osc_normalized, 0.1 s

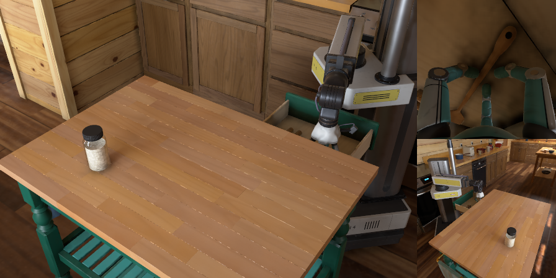R 272 420 783, 0 0 -100, 55 84 0, 30, tips 0 -23 133, 20 12 133, -20 12 133. Camera 799 1568 1791, -10 -79 -60, -99 14 -2

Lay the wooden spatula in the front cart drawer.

[-0.001, -0.003, 0.064, 0.000, 0.000, 0.000, 0.58, 0.000, 0.000, 0.000, 0.000, 0.000, 0.000, 0.000, 0.000, 0.000]
